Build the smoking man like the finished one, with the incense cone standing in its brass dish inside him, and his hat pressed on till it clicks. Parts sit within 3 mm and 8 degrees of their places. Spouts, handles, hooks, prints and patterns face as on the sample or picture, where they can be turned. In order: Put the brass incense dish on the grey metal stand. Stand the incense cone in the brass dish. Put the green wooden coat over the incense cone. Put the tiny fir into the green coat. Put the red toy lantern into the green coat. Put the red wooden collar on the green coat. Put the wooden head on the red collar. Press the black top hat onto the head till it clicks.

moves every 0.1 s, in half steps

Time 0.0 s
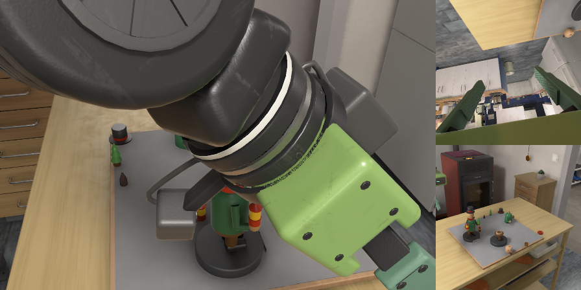C535 R533557297568572517473503596104e423417290

hold
B500500505
B500500518
B500500535
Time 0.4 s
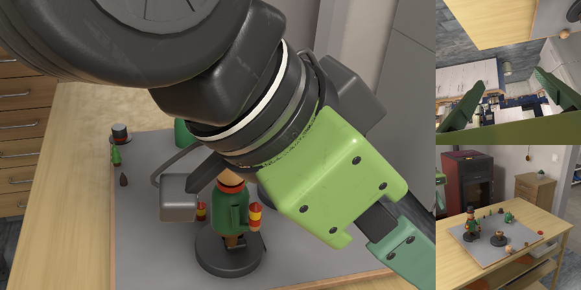C535 R532557305567572520469503595104e423417293

B500500551
B500500562
B500500567
B500500566
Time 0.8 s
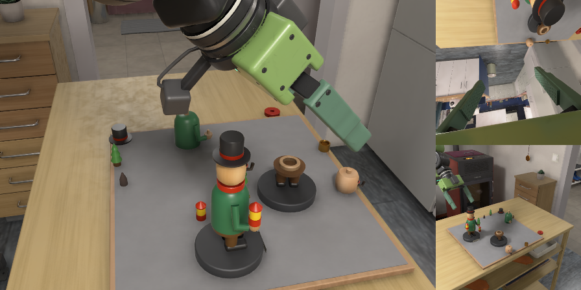C535 R526557347562572531453503588104e422417313

B500500560
B500500549
B500500534
B500500516
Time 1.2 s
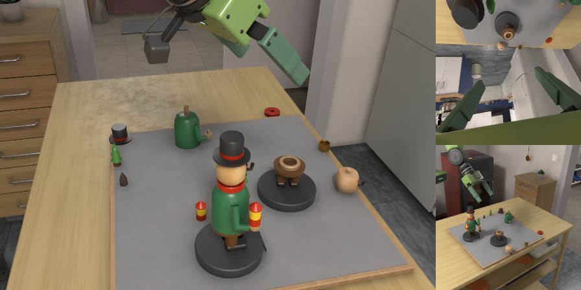C535 R517557375558572539442503581104e417417331

hold
hold
hold
hold
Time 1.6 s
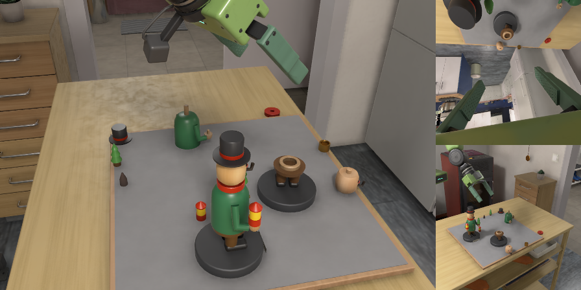C535 R518557375558572539442503581104e417417331

R509512509
R518524523498498502500
R531544540496496504500
R538558551496494506488
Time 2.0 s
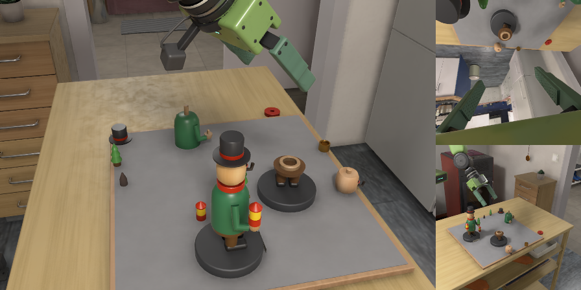C535 R522563381556573539440503580104e422422334

R547570558496494506500
R549572560495492506460
R545566559495492508500
R541560555495492508500
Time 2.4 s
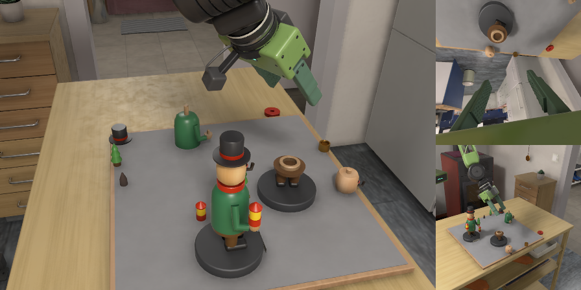C535 R532578393549578539436502576065e434435343

R536556547495492506465
R534550543496492506500
R533546541496494506500
R531546542495494506494
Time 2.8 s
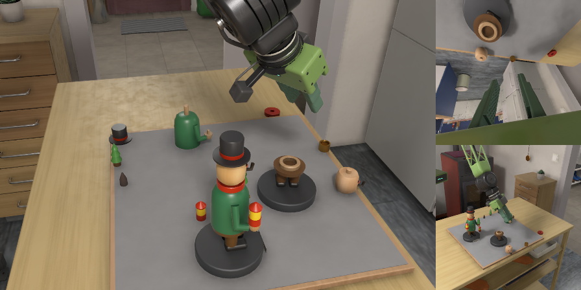C535 R539589403543582539432501573035e443447350

R531546542495492506500
R533548541495492506500
R536552543496494504500
R538558551494494504500
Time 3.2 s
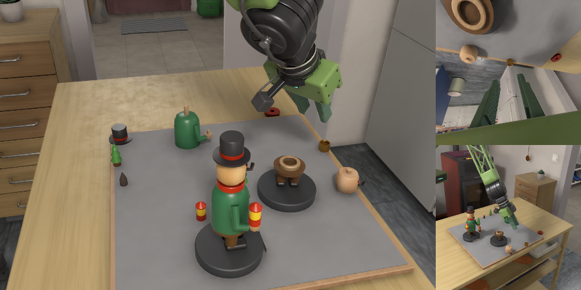C535 R547600412537585538428501569035e450460356

R543562555495492506500
R545564555495492506500
R540558549496494504500
R529546538498496502500
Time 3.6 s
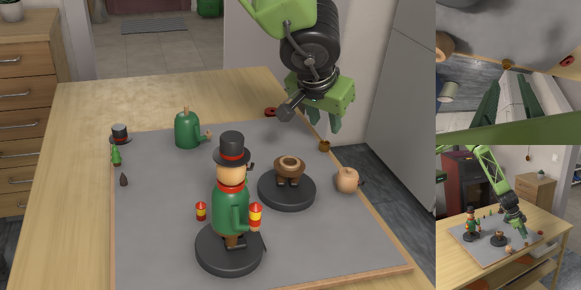C535 R555612422531588536424500566035e457478364

R520534524498498500500
R511524513
R505514508500500500500
hold
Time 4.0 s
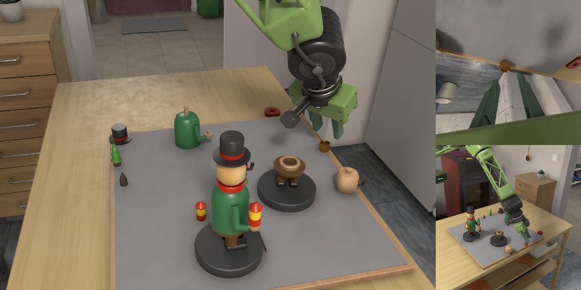C535 R558618425530588536424500565035e460485367

hold
R500500500
hold
R500504500
R500516500
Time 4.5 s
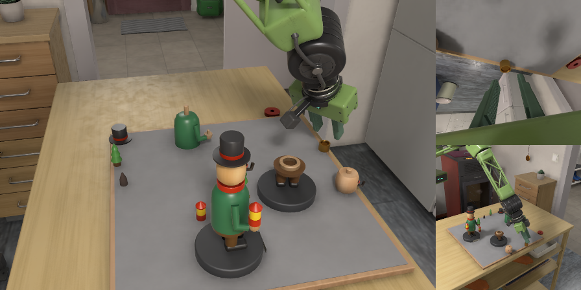C535 R558618425531588536424500565035e460485367

R500526500
R500528500
R500520500
R500516500
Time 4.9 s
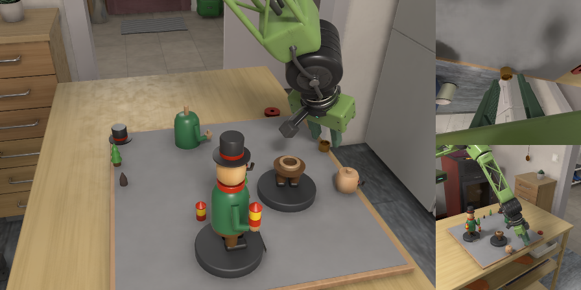C535 R558623425531588536424500565035e461488367

R500512500
hold
hold
R500500500500500500483
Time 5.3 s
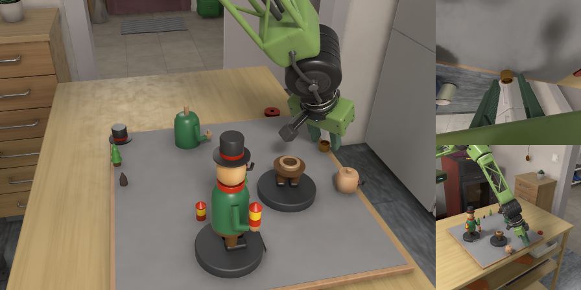C535 R558624425531588536424500565035e462489368

hold
hold
hold
hold
hold
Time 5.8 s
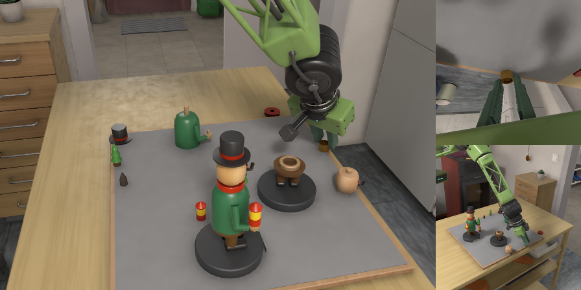C535 R558624425531588536424500565021e462489368

R498484498500498500500
R493466493
R482450473500494500500
R468446454500490500500
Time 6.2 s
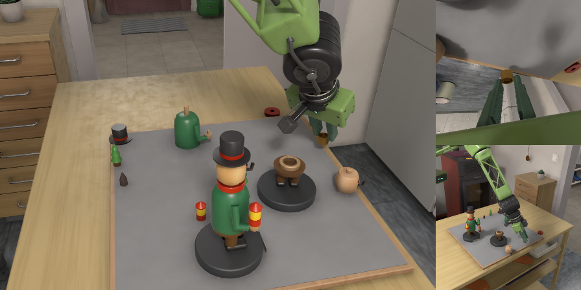C535 R555617422530588537422500562021e460483365

R455444437500484502500
R446446428500482502500
R444452422500480502500
R441456418498480502500
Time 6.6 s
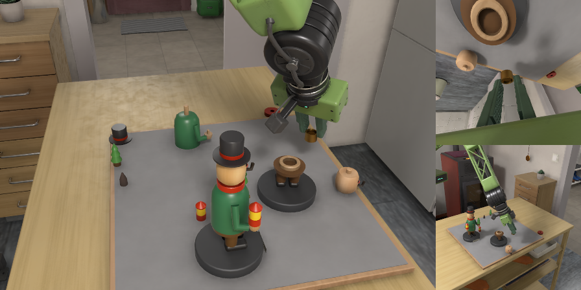C535 R544606407524588540414500552021e455467355

R444464422498482502500
R448474430500484500500
R461494445500488500500
R475510462
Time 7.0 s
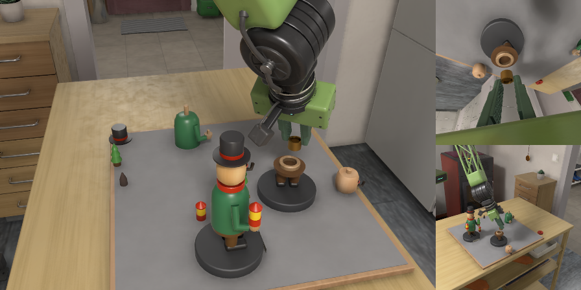C535 R534602393521588542410500543021e452456345

R487516483
R494514495
R498510500
hold
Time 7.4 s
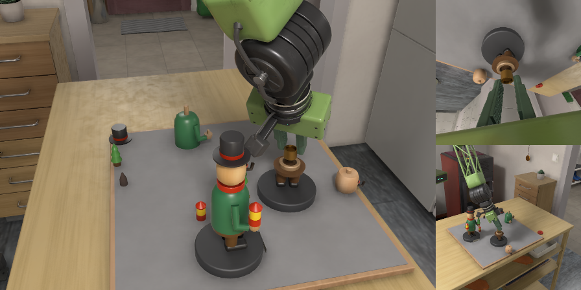C535 R533605392520588542410500543021e452457344

R500500500500498500500
hold
hold
R502506502
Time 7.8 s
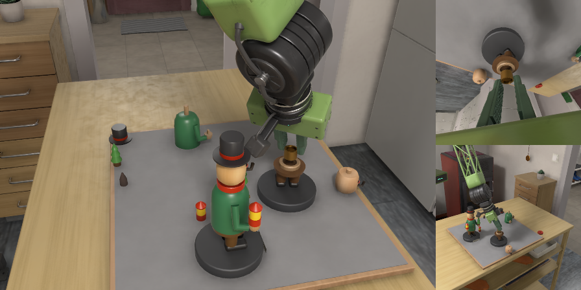C535 R533605392520588542409500542021e452457344

R502512502502500500500
R502516502
R500514500
R500512500
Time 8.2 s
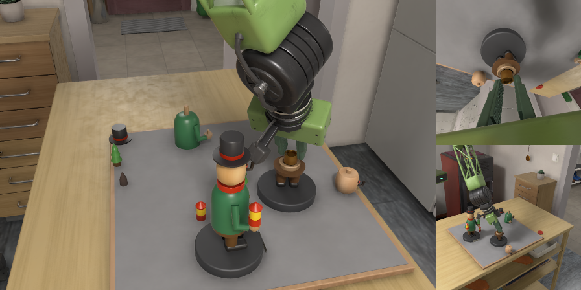C535 R533607392520588543409500542021e454459344

R500512500
hold
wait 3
R500502500
hold
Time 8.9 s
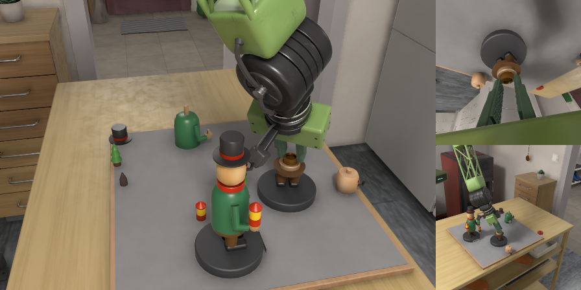C535 R533609392520588543409500542021e454460344

R500502500500498502510
R500500500500498502507
R500500498500500500500
hold
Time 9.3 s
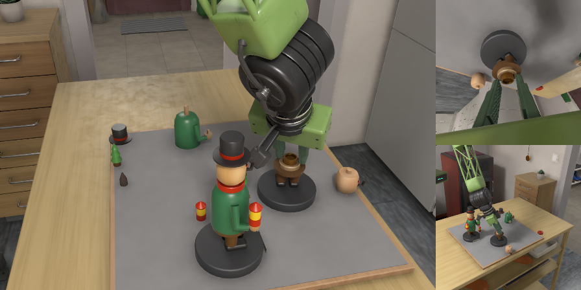C535 R533609392519588543409499541028e455461344

R500500500
hold
hold
hold
R496486500
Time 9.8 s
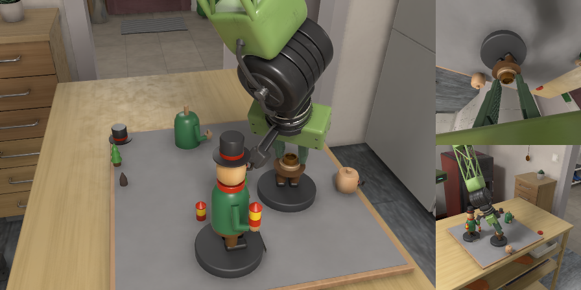C535 R533609392519588543409499542028e455461344

R490472501
R474466502
R454474504
R434484505498500500500
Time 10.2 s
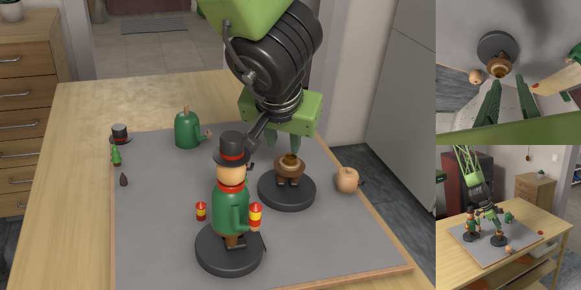C535 R529604392519588543409499542028e450454344

R416496505
R406506506498500502500
R398514504496500502500
R396520506
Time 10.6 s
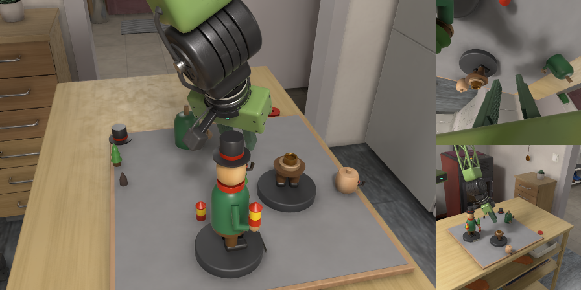C535 R511603394519589542409499542028e443447348

R394524507496500502500
R396526506496500502500
R396524506496500502500
R396524506
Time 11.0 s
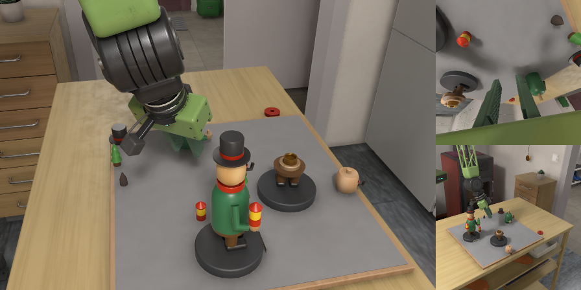C535 R489608395519590540409500542028e437443354

R398524506496500502500
R404524506
R416524505
R436522503498502500500
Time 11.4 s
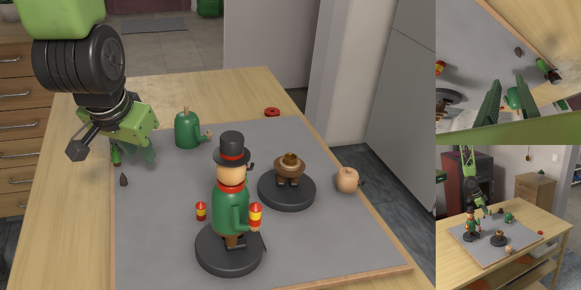C535 R466614397518591538409500542028e433443362

R454518502
R472514502
R486512501
hold
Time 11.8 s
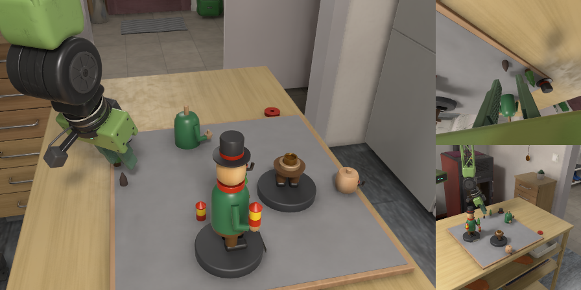C535 R460617397518591537410501543028e433445366

hold
hold
hold
R500512500
